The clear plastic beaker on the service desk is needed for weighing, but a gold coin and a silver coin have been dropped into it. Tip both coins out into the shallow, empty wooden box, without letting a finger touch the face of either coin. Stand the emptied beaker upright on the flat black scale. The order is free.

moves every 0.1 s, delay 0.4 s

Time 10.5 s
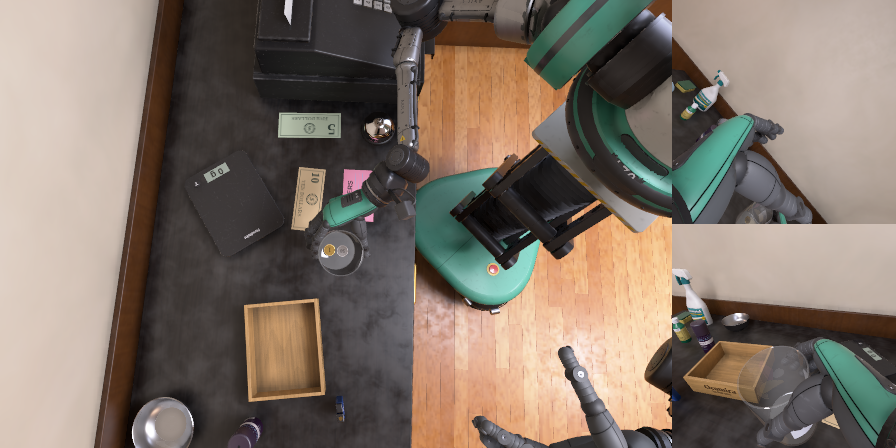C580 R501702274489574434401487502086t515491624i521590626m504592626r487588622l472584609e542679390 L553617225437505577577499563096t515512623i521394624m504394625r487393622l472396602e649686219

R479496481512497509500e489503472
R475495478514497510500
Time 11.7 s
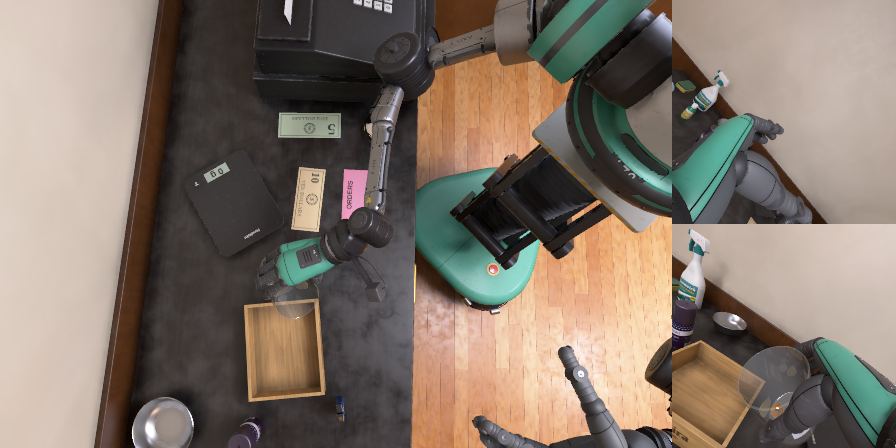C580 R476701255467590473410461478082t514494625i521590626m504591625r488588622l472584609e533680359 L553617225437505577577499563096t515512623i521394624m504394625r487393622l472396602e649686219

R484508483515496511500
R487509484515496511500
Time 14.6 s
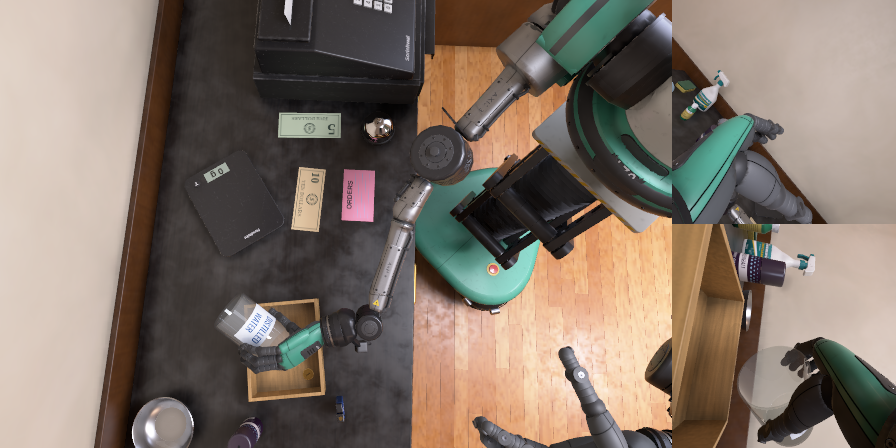C580 R462711235415542532452463421082t515494625i521589626m504591626r488587622l472584609e545673315 L553617225437505577577499563096t515512623i521394624m504394625r487393622l472396602e649686219

R493490522483506493500
R492491524483505493500
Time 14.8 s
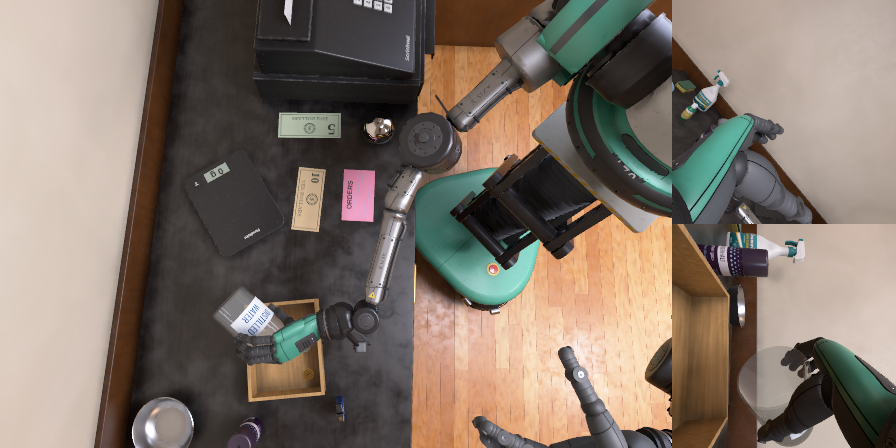C580 R461709237418548530448458426082t515494625i521589626m504591626r488587622l472584609e542672318 L553617225437505577577499563096t515512623i521394624m504394625r487393622l472396602e649685219

R492492525483505493500
R492493526483506492500
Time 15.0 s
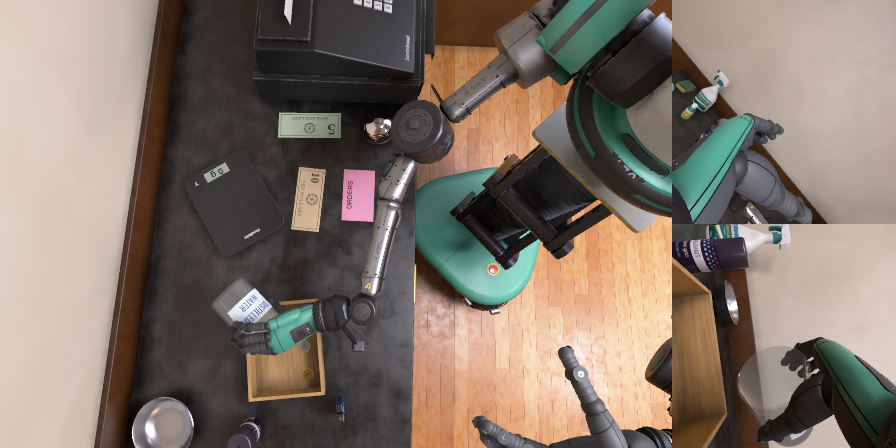C580 R460707241422556527443451434082t515494625i521589626m504591626r488587622l472584609e539673323 L553617225437505577577499563096t515512623i521394624m504394625r487393622l472396602e649685219

R492493526483506492500
R492495527483505493500
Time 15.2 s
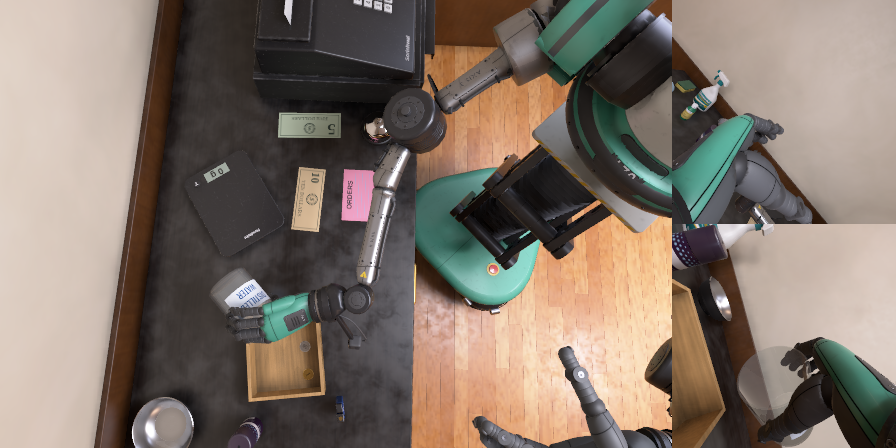C580 R458705247427565520437446445082t515494625i521589626m504591626r488587622l472584609e535674332 L553617225437505577577499563096t515512623i521394624m504394625r487393622l472396602e649686219

R492496528483505493500
R491496529483506493500e495500529
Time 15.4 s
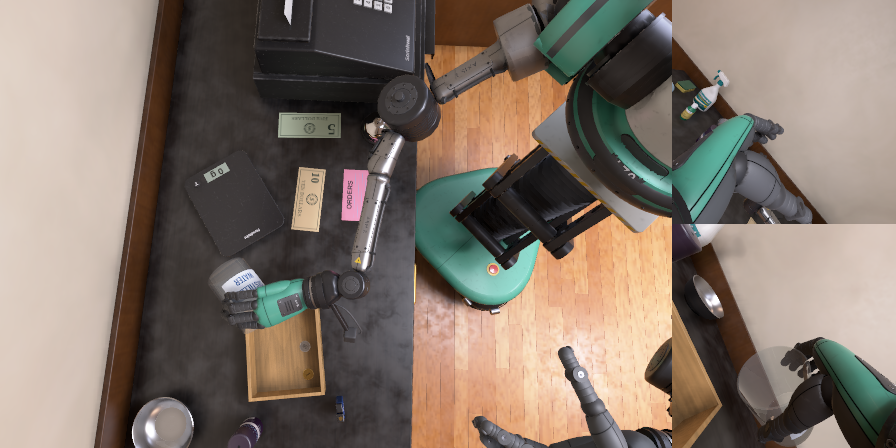C580 R457704251430570516433443452082t515494625i521589626m504591626r488587622l472584609e534674335 L553617225437505577577499563096t515512623i521394624m504394625r487393622l472396602e649686219

R491497529483506493500e496498529
R491499529483505493500
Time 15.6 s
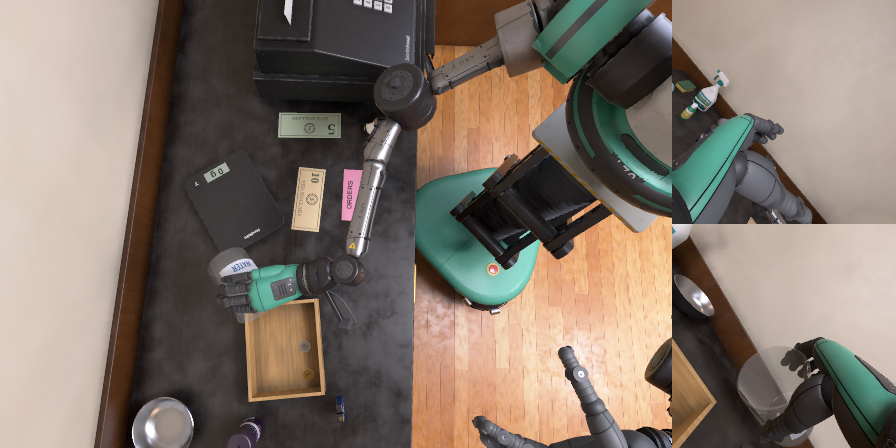C580 R455703256435575510428442462082t515494625i521589626m504591626r488587622l472584609e532675341 L553617225437505577577499563096t515512623i521394624m504394625r487393622l472396602e649686219

R492500529483505492500
R492501529483506492500
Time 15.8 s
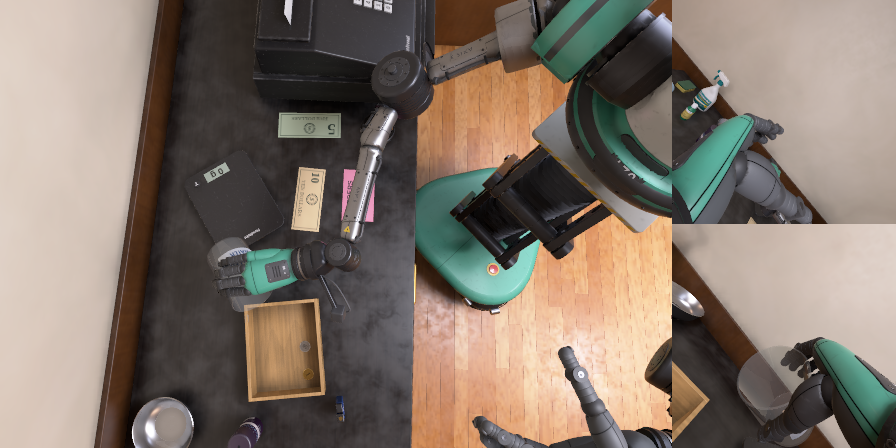C580 R454703262439579502424442473082t515494625i521589626m504591626r488587622l472584609e532676347 L553617225437505577577499563096t515512623i521394624m504394625r487393622l472396602e649686219

R491501529483506493500
R491503529483505493500
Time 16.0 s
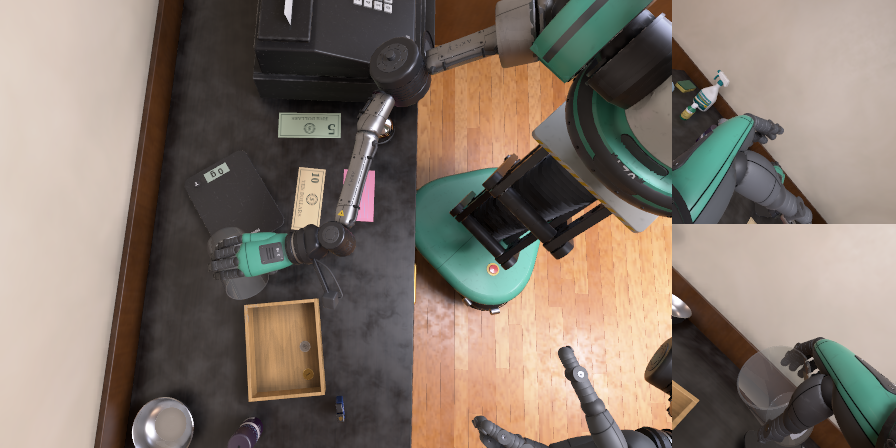C580 R452702267443582494420443483082t515494625i521589626m504591626r488587622l472584609e531675354 L553617225437505577577499563096t515512623i521394624m504394625r487393622l472396602e648686219

R492504528483505493500
R492505527483506493500
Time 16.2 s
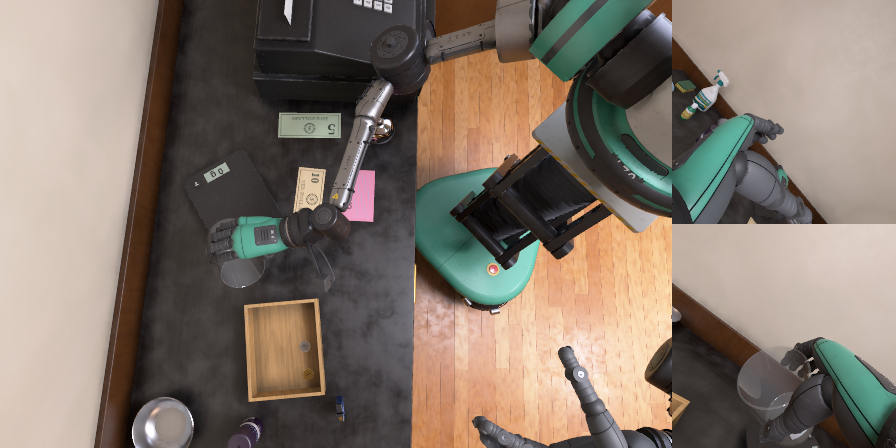C580 R451702273447584486416446493082t515494625i521589626m504591626r488587622l472584609e531675360 L553617225437505577577499563096t515512623i521394624m504394625r487393622l472396602e649686219

R492506526483506493500
R493507526483505493500
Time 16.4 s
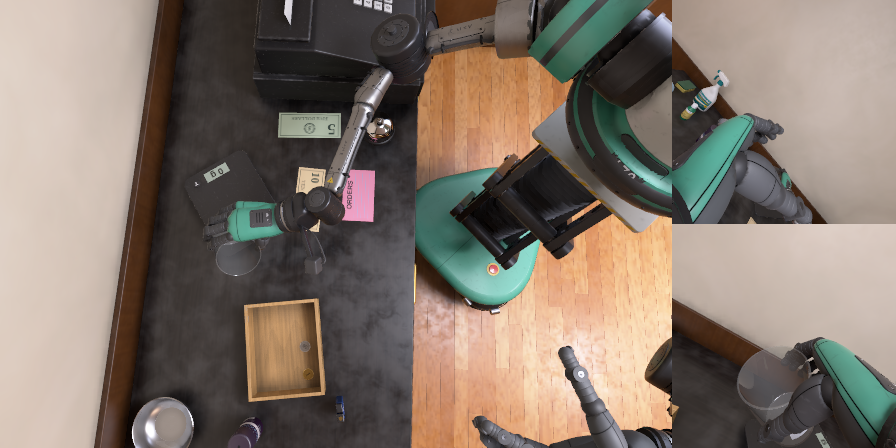C580 R449703279451584477413450504082t515494625i521589626m504591626r488587622l472584609e531676365 L553617225437505577577499563096t515512623i521394624m504394625r487393622l472396602e649686219

R493509525483505493500
R494510523483506492500e505496519
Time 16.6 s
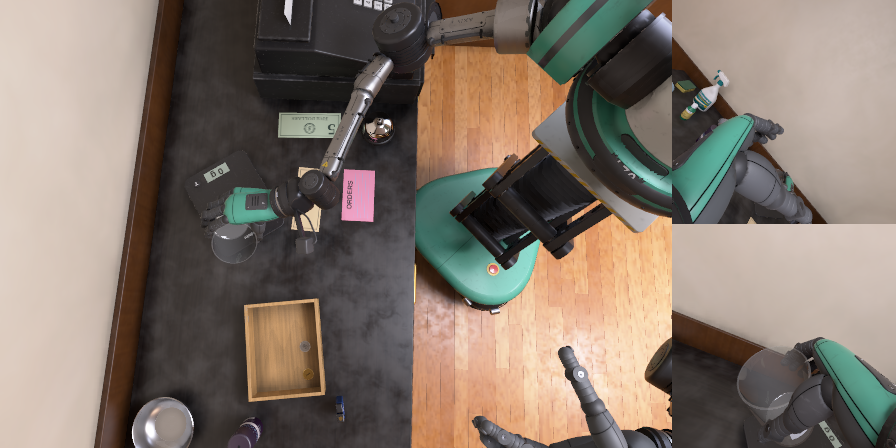C580 R447704285454583468411456513082t515494625i521589626m504591626r488587622l472584609e532676371 L553617225437505577577499563096t515512623i521394624m504394625r487393622l472396602e649686219

R494511521483506492500
R494511520483505493500
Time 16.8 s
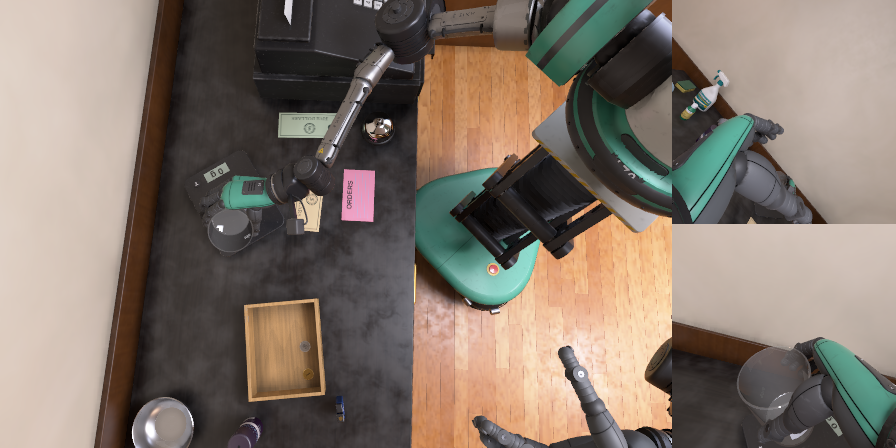C580 R446705290457581460410463522082t515494625i521589626m504591626r488587622l472584609e534676376 L553617225437505577577499563096t515512623i521394624m504394625r487393622l472396602e649686219

R495514518484505493500
R496514516485505494500
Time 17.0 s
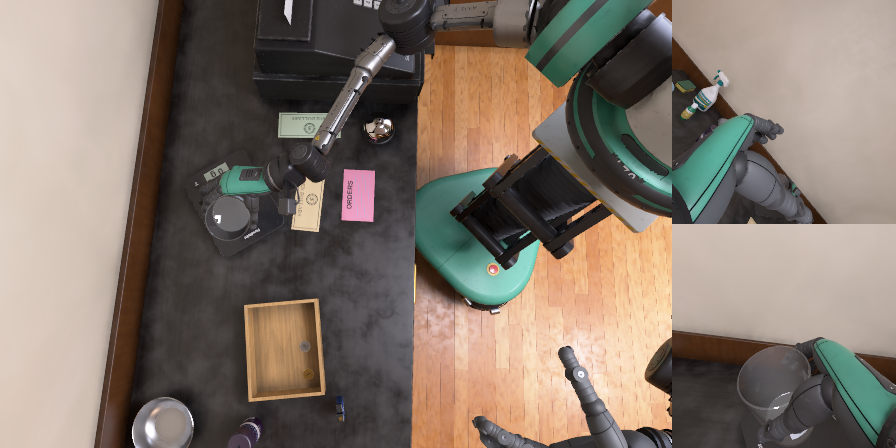C580 R444707295459577451409471530082t515494625i521589626m504591626r488587622l472584609e535675381 L553617225437505577577499563096t515512623i521394624m504394625r487393622l472396602e649686219

R497515513489503496500
R497514511495502498500
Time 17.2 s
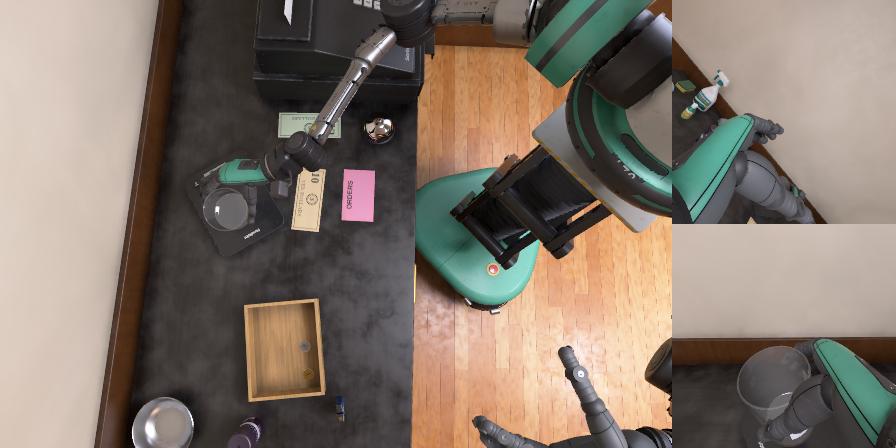C580 R443710300462571441409482538082t515494625i521589626m504591626r488587622l472584609e537675386 L553617225437505577577499563096t515512623i521394624m504394625r487393622l472396602e649686219

R498511506499501499500
R499507503
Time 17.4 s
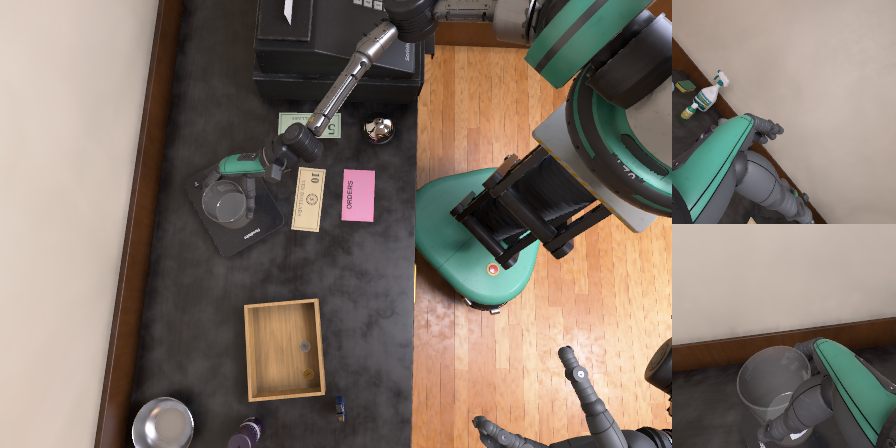C580 R442712302462567436410489542082t515494625i521589626m504591626r488587622l472584609e537675387 L553617225437505577577499563096t515512623i521394624m504394625r487393622l472396602e649686219

hold
hold
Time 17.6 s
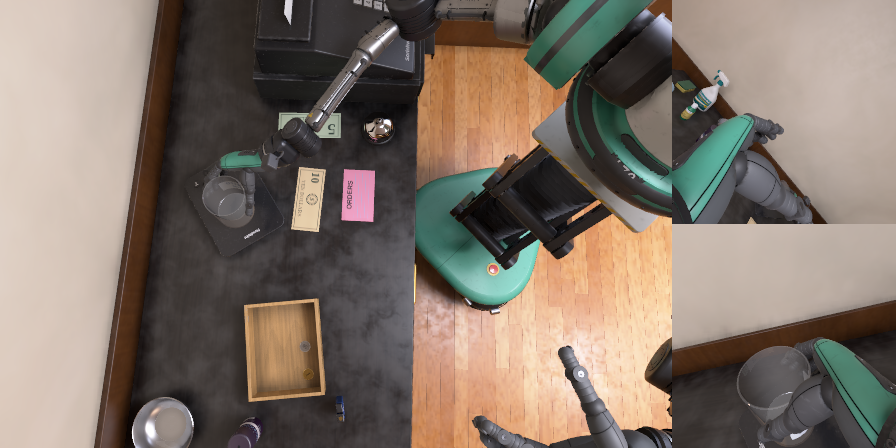C580 R442716305463564432410494544082t515494625i521589626m504591626r488587622l472584609e539676388 L553617225437505577577499563096t515512623i521394624m504394625r487393622l472396602e649686219

hold
hold
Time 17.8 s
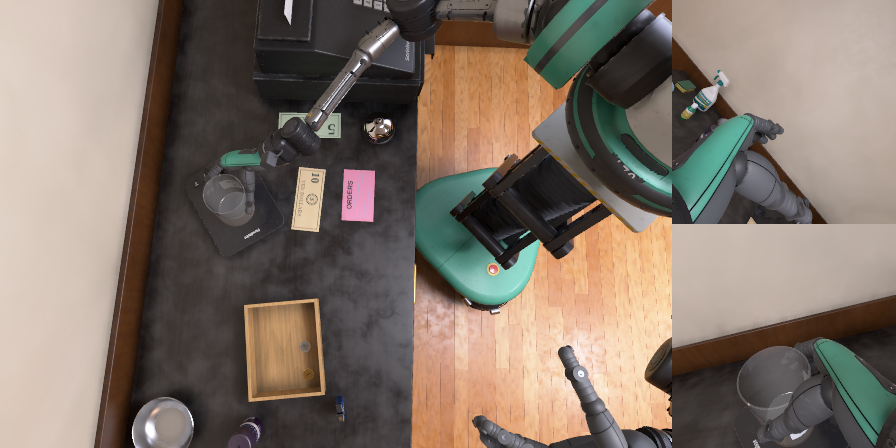C580 R441718306463564432411495545082t515494625i521589626m504591626r488587622l472584609e539677388 L553617225437505577577499563096t515512623i521394624m504394625r487393622l472396602e649686219

hold
R501499500
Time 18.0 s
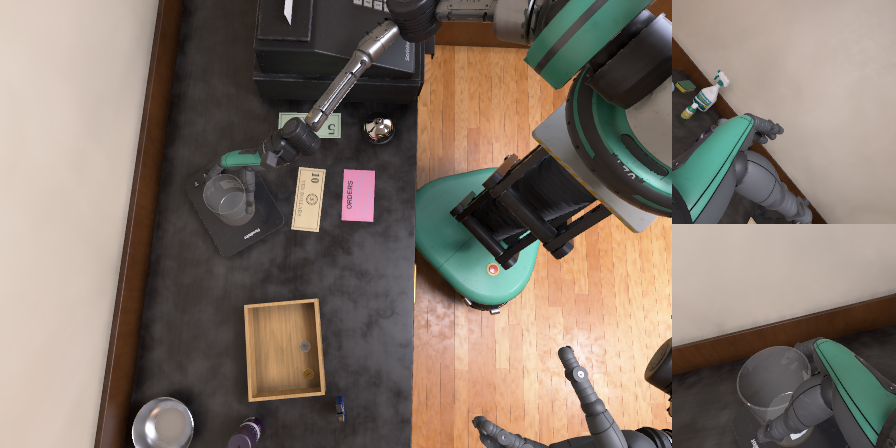C580 R441718306463564433411495545082t515494625i521589626m504591626r488587622l472584609e539677388 L553617225437505577577499563096t515512623i521394624m504394625r487393622l472396602e649686219

hold
hold
R500499500
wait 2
R500501500500500499500
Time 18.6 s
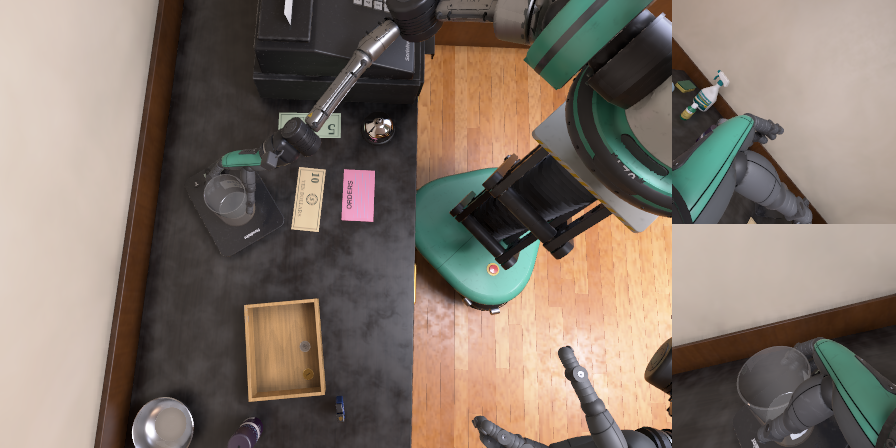C580 R441718306463564433411495545082t515494625i521589626m504591626r488587622l472584609e539677388 L553617225437505577577499563096t515512623i521394624m504394625r487393622l472396602e649686219

R500502500501500498500
R500502500502500498500
R500502500502500498500
R500503500
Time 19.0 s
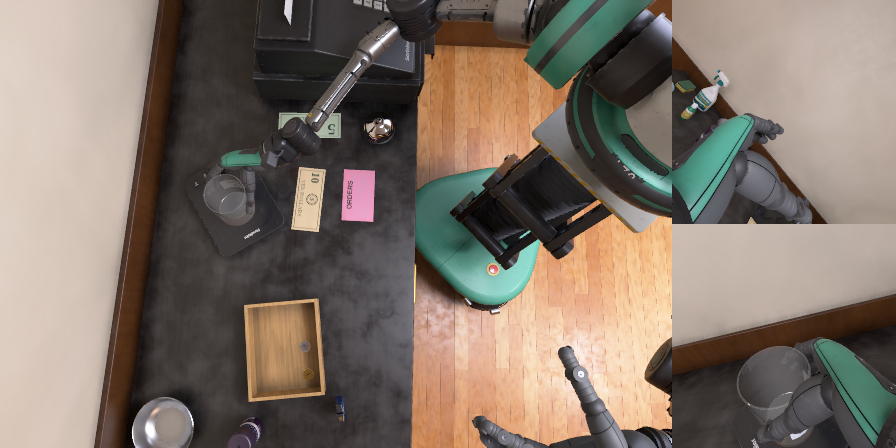C580 R441718306463564433411495545082t515494625i521589626m504591626r488587622l472584609e539677388 L553617225437505577577499563096t515512623i521394624m504394625r487393622l472396602e649686219

R500503500
R501503500
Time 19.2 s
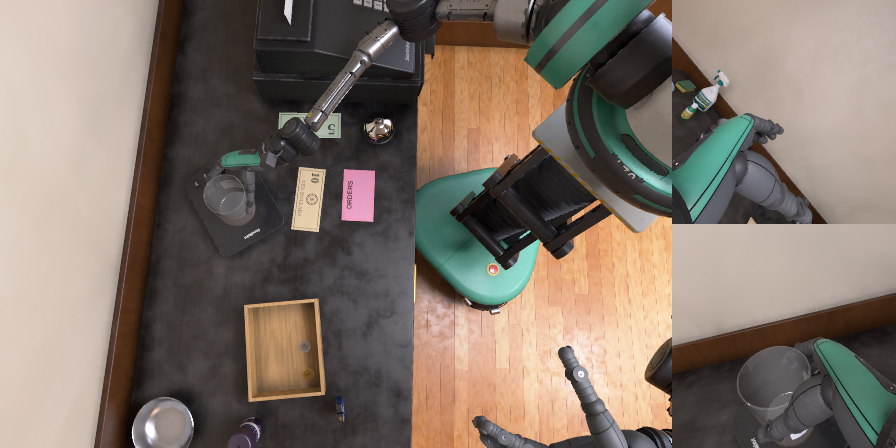C580 R441719306464565433411496545082t515494625i521589626m504591626r488587622l472584609e539677388 L553617225437505577577499563096t515512623i521394624m504394625r487393622l472396602e649686219

R501503500
R500504500
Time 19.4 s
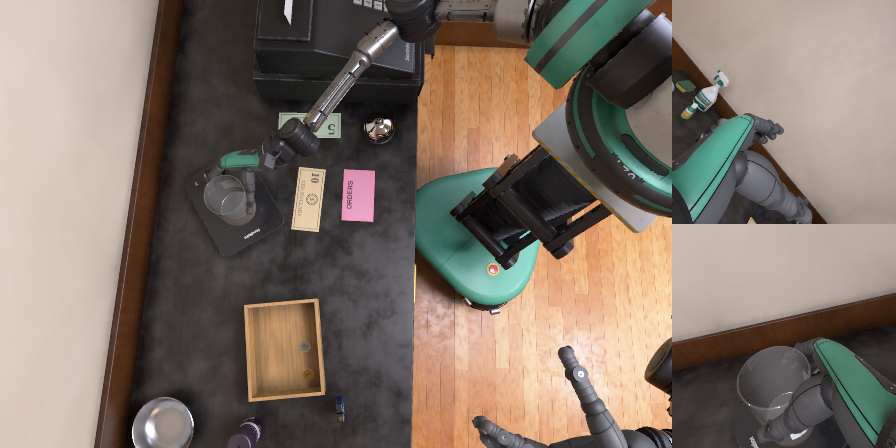C580 R441719306465566434411497545082t515494625i521589626m504591626r488587622l472584609e539677387 L553617225437505577577499563096t515512623i521394624m504394625r487393622l472396602e649686219

R500499500
hold
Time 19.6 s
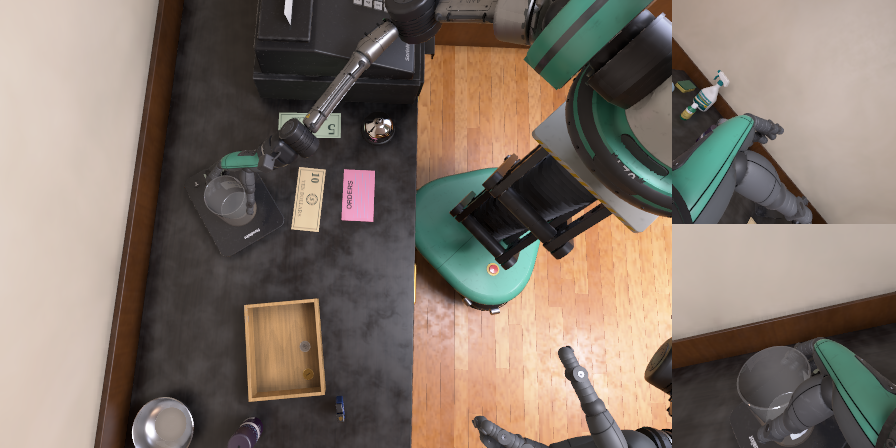C580 R441720306465566434410497544082t515494625i521589626m504591626r488587622l472584609e539677387 L553617225437505577577499563096t515512623i521394624m504394625r487393622l472396602e649686219

hold
hold
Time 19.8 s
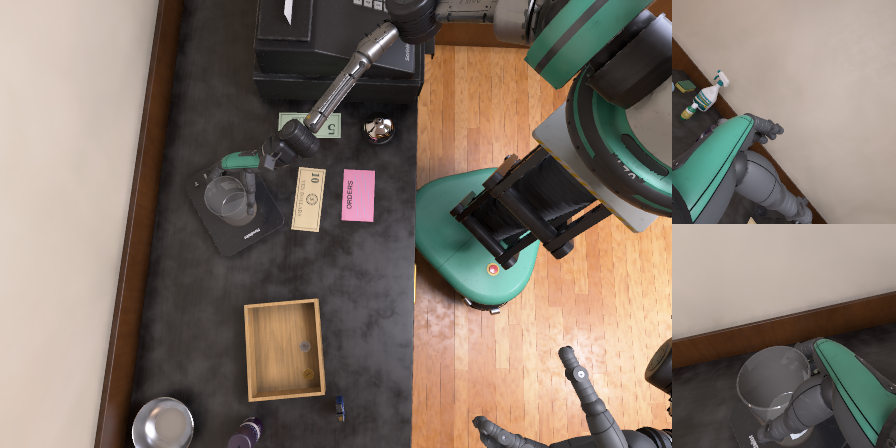C580 R441720306465566434410497544082t515494625i521589626m505591626r488587622l472584609e539677387 L553617225437505577577499563096t515512623i521394624m504394625r487393622l472396602e649686219

hold
hold
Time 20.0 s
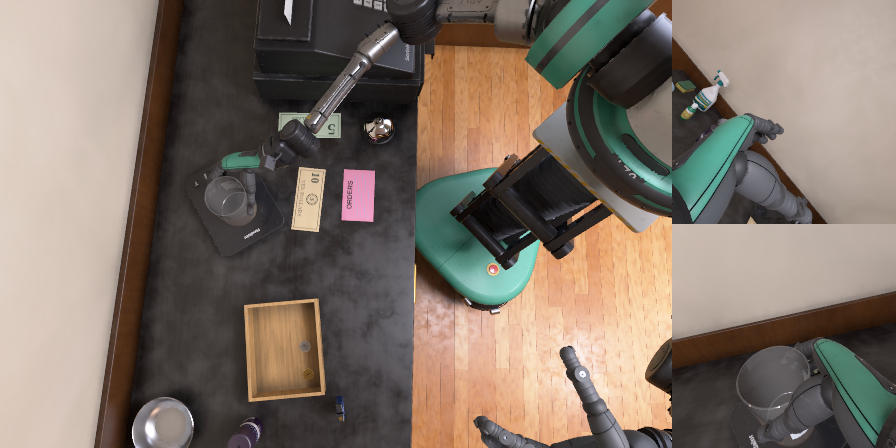C580 R441720306465566434411497545082t515494624i521589626m505591626r488587622l472584609e539677387 L553617225437505577577499563096t515512623i521394624m504394625r487393622l472396602e649686219

R500500501t500510502i499491500m500492500
Rt500503501i500497500m500498500r500499500
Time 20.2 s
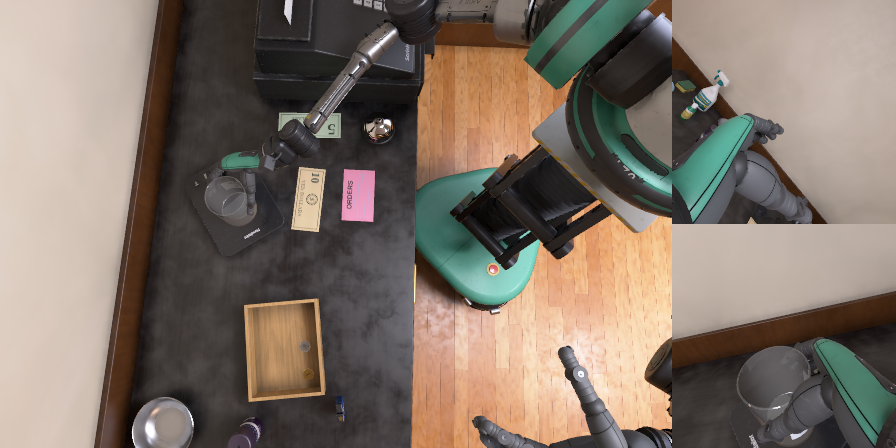C580 R441720305465566434411497545082t515493624i521589626m505591626r488587622l472584609e539677387 L553617225437505577577499563096t515512623i521394624m504394625r487393622l472396602e649686219

Rt500499500i500501500m500501500r500501500l500501500
R501500501t500499500i500501500m500501500r500502500l500502500
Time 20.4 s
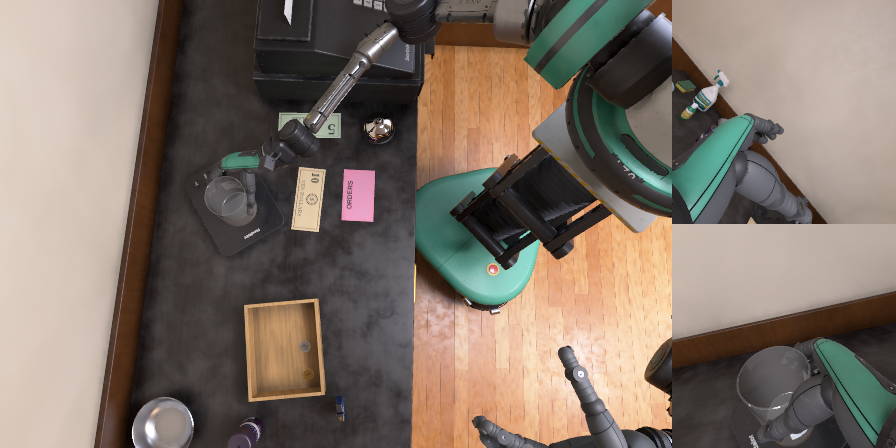C580 R441720306465566434411497545082t515494624i521589626m505591626r488587622l472584609e539677387 L553617225437505577577499563096t515512623i521394624m504394625r487393622l472396602e649686219

Ri500501500m500502500r500503500l500503500
Rt500501500i500501500m500502500r500503500l500503500
